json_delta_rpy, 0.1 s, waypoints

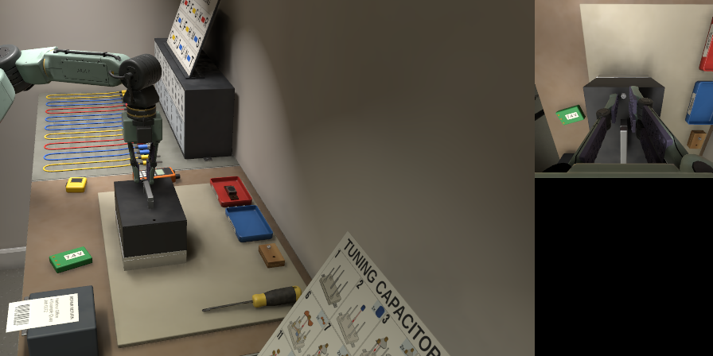R 609 116 143, 0 0 -100, 100 0 0, 17. Base. Camera 473 -1078 750, 31 84 -45, 95 -31 7

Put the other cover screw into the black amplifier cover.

{"arm": {"position": {"x": 43.7, "y": -33.9, "z": 44.6}, "rotation": {"roll": -0.4, "pitch": 0.0, "yaw": -0.5}}, "base": {"forward": 0.2, "left": 0.0, "turn_left": 0.0}}
